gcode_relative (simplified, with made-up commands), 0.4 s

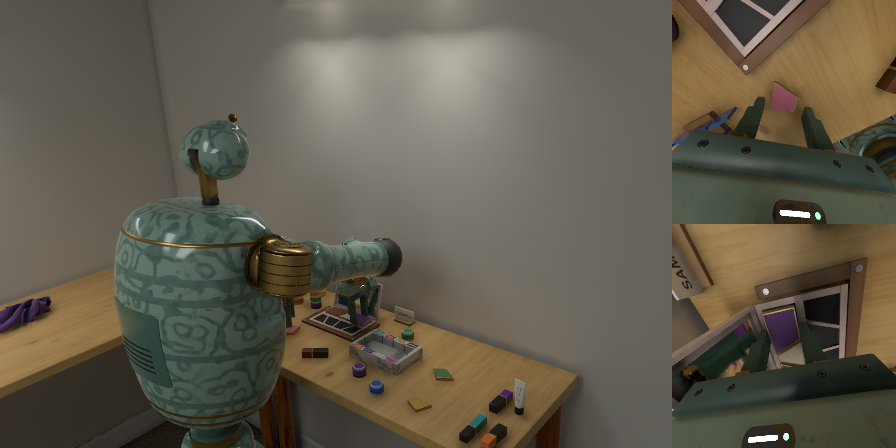R 531 -6 24, 5 -1 -100, -100 0 -5, 40. L 371 123 46, 0 0 -100, -77 -64 0, 52. Base. Camera -634 -1083 837, 68 67 -31, 68 -73 -7

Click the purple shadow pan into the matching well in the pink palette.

T1 G91 G1 X0.0 Y-0.2 Z0.3 A0.0 B0.0 C0.0 S54.5
